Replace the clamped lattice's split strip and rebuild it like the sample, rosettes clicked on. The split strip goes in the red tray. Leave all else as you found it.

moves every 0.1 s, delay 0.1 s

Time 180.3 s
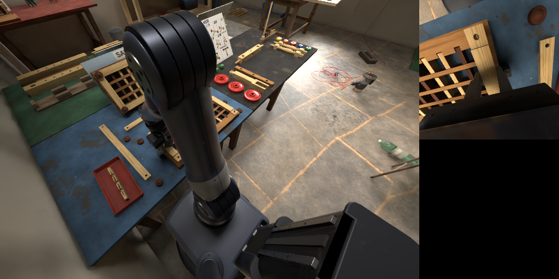C556 R452653341500600500432500427031e488530300 E454556

R500503499
R500504499
R500505499
R500505499
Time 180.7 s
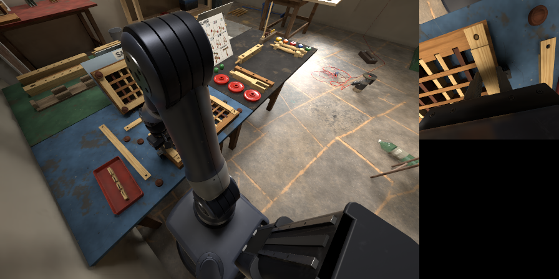C556 R452655341500600500432500427031e487530301 E454556

R500504499
R500504499
R500505499
R500505500
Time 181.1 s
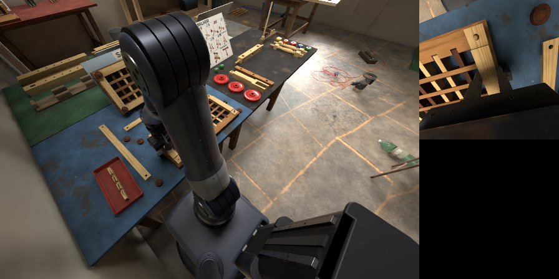C556 R452657341500600501432501427031e486530302 E454556

R500505500
R500505499
R500505499
R500504499
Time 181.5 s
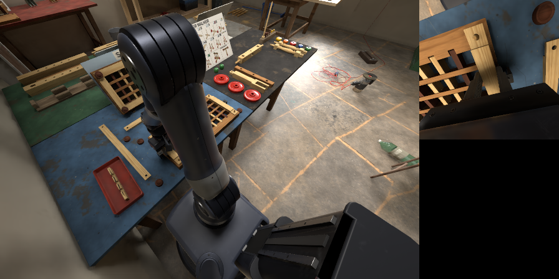C556 R452659341500600501432501427031e484531304 E454556

R500503499
R500502499
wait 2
R500501499500500500515
R500500499500500500514
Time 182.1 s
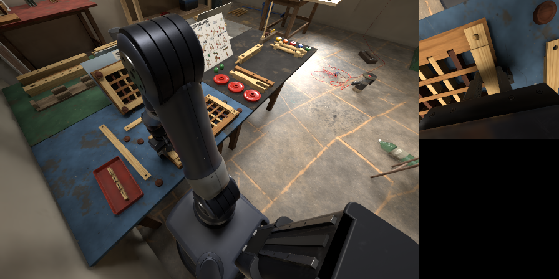C556 R452660341500600500432500427031e484532305 E454556

hold
hold
hold
R500497500
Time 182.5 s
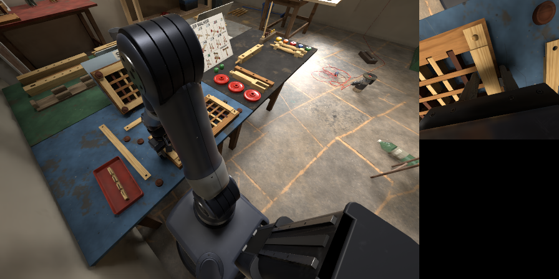C556 R452660341500600500432500427045e484532305 E454556

R499488500
R495480501
R478481503
R459487505
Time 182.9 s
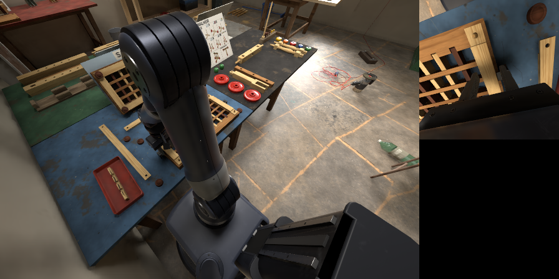C556 R450654341500600501432500427045e486530302 E454556

R448494507
R446498507
R445499507
R446500507
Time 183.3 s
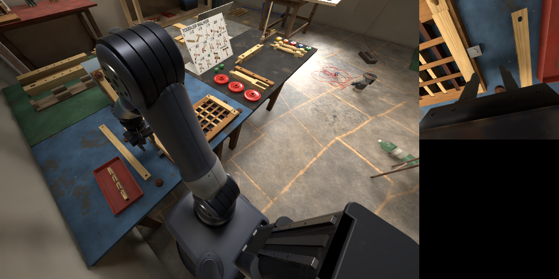C556 R427651344501600500432501427045e476534305 E454556

R446500507500499501500
R446501506
R448505506
R453510506
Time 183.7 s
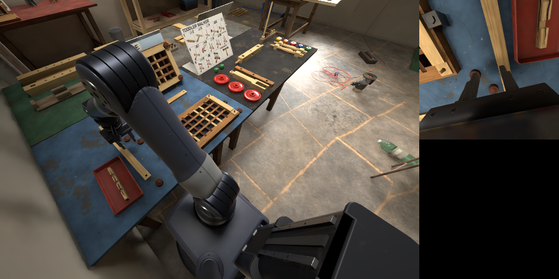C556 R403652347500600500433500426045e462542309 E454556

R467515504
R483517502
R494511501
hold
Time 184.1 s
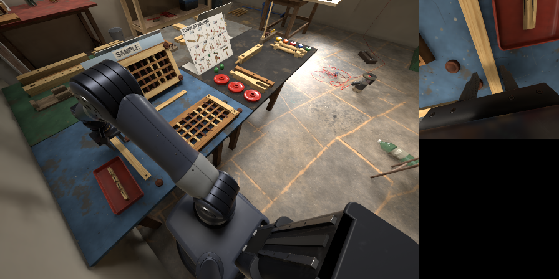C556 R390658349500600500433500426045e451551313 E454556

hold
hold
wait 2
R502498500
hold
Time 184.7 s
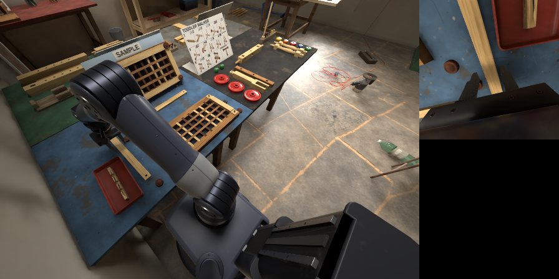C556 R390659349500600500433500426045e450552313 E454556

R501499500
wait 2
R501510500
R501521500
R501521500
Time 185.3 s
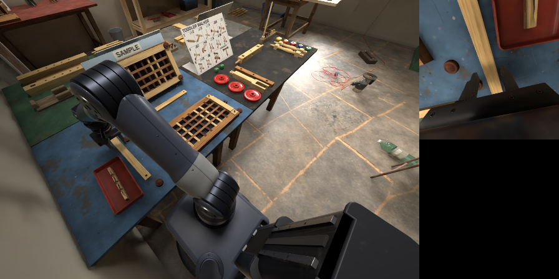C556 R390660349500600500433500426045e450552313 E454556

R501514500
R501507500
R501501500
hold
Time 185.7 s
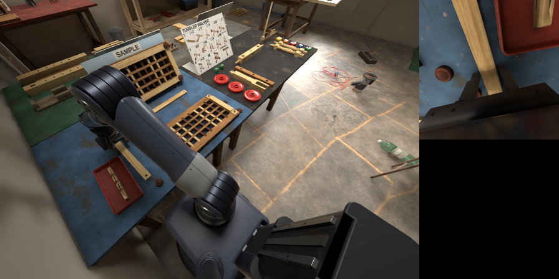C556 R390667349500600500433500426045e447555315 E454556

R501499500500501501473
hold
R501499500500500500500
hold
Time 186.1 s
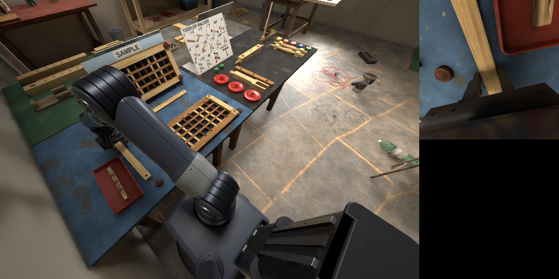C556 R390667349499600500432500427032e447555315 E454556

hold
hold
R501486499
R502473500
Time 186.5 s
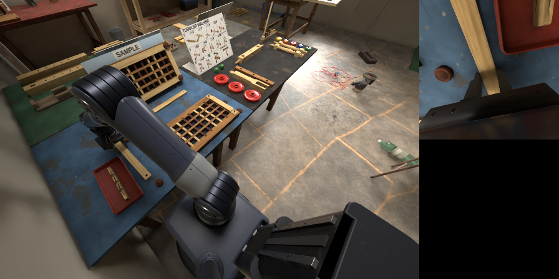C556 R391667349500600500432500427031e447555315 E454556

R503464502500497500500
R507463505500492500500
R522470515500484500500
R538479526500477500500
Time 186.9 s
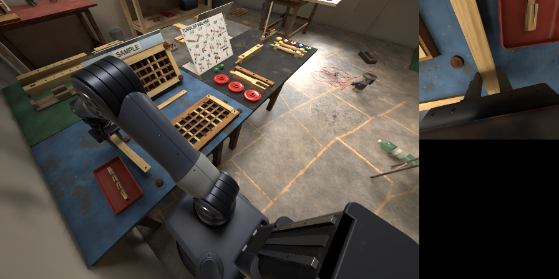C556 R393652350499600500439500421031e453549312 E454556

R547489533500473500500
R548496534500472500500
R549499534500472500500
R549499534501472500500
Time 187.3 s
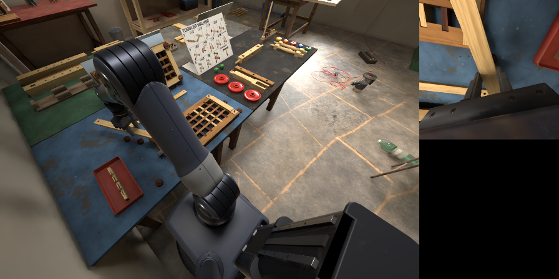C556 R413648364499600500476500403031e464544316 E454556

R550499535501472500500
R550499535500472500500
R549499534500472499500
R549499534501472499500
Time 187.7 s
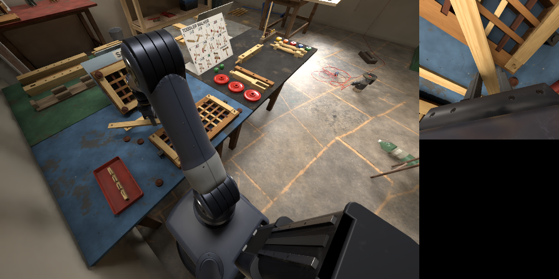C556 R434648380498600500519500402031e474542322 E454556

R548500534501472500500
R548500534500472500500
R546503532500474500500
R538507526501477500500
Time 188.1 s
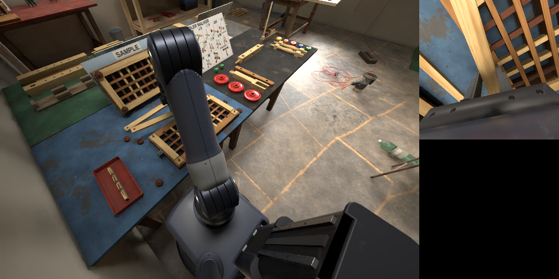C556 R456648395499600499558500418031e483543329 E454556

R525512517501484499500
R511514507501492499500
R503509501
R500502500
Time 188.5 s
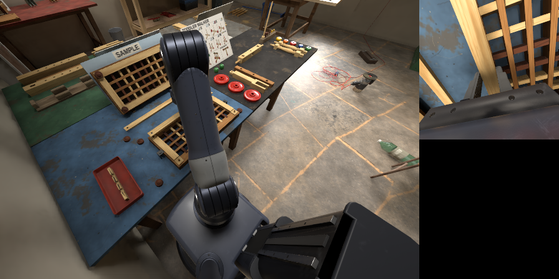C556 R465654401499600500573500432031e487546335 E454556

hold
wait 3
R500499499
R499499498
hold
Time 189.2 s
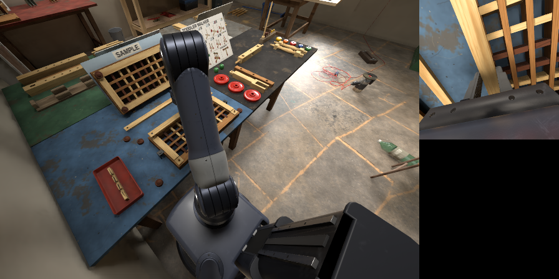C556 R465654401499600500573501432031e487546335 E454556

hold
hold
R501500500
R501501500
R500503500
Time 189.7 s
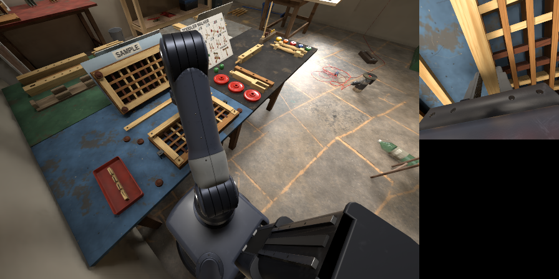C556 R464654401499600500573501432031e486546335 E454556

R500504499
R500504499
R500504500
R500505500
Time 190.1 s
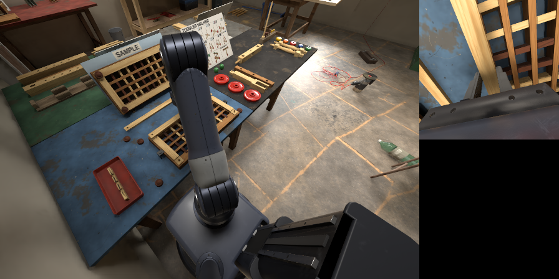C556 R464656401499600500573501432031e486547336 E454556

R500505500
R500505500
R500505500
R500503500
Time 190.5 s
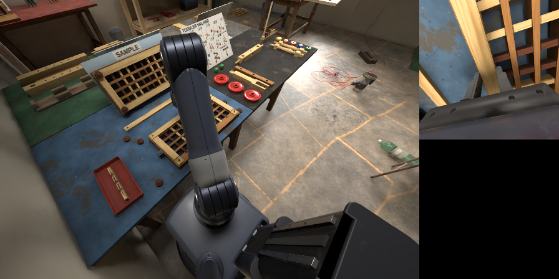C556 R464659401499600500573500432031e486548337 E454556

hold
hold
R499501500500500500514
R499500500
hold
